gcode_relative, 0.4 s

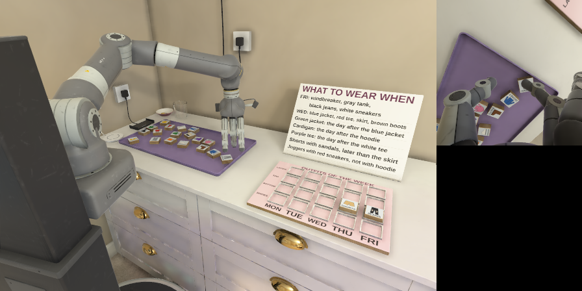R 556 -281 79, -3 -6 -100, -98 -21 4, 51, tips 0 -39 176, 30 125 157, 0 36 178, -30 124 157. Base. Camera -382 -500 533, 85 26 -45, 27 -96 -4

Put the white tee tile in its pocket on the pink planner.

G91 G1 X58.9 Y96.0 Z0.4 A0.8 B0.3 C6.1 S52.3
